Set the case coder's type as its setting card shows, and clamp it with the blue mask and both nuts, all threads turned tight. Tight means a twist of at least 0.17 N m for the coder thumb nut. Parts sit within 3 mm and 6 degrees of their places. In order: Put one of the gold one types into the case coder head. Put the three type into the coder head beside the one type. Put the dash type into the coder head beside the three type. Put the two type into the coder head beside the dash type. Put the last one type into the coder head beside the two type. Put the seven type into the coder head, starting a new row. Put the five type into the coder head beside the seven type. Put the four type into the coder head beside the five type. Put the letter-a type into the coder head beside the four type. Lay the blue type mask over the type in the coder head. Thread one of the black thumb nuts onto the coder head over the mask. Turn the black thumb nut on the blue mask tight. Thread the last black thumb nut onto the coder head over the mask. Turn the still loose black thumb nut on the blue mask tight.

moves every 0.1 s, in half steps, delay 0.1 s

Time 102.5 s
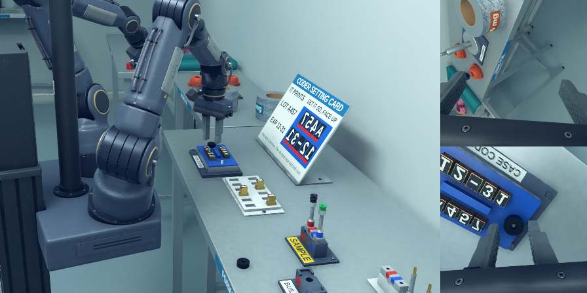C521 R500638627500600500422500562033e477537564 L451599701534571562438566458110e381532611

R499498497500374500500
R499498497500374500500
R499500497500376500500
R498500499501376498500
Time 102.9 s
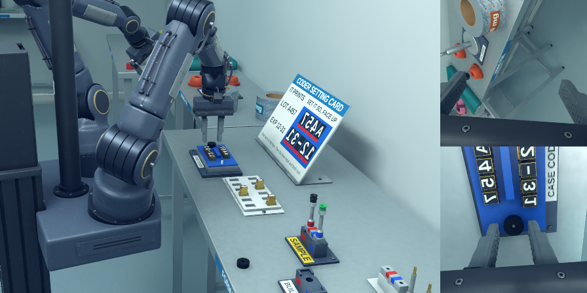C521 R500637627500600500406500466033e485539560 L451599701534571562438566458110e381532611

R498500499500376500500
R498498496500376500500e528512490
R499498497500376500500
R498498499500376500500
